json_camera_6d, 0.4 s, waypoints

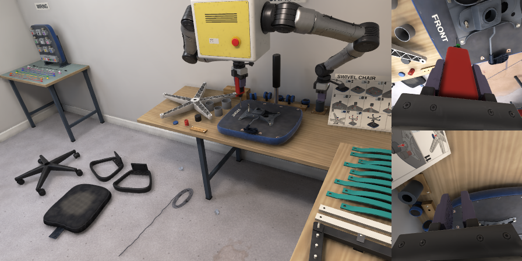R 722 -186 1693, 14 85 51, -54 50 -68, 18. L 263 -280 1762, 12 84 52, 46 42 -78, 42. Base. Camera 1640, -14 -84 -52
{"right": {"position": [0.722, -0.186, 1.693], "rotation": [0.833, 0.183, -0.522, -0.536, 0.500, -0.680], "gripper": 0.018}, "left": {"position": [0.263, -0.280, 1.762], "rotation": [0.882, -0.332, 0.335, 0.456, 0.423, -0.783], "gripper": 0.042}, "base": [0.000, 0.000, 0.000]}

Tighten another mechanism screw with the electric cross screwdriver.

{"right": {"position": [0.722, -0.186, 1.693], "rotation": [0.833, 0.183, -0.522, -0.536, 0.500, -0.680], "gripper": 0.018}, "left": {"position": [0.311, -0.313, 1.820], "rotation": [0.895, -0.324, 0.306, 0.428, 0.431, -0.795], "gripper": 0.032}, "base": [0.000, 0.000, 0.000]}
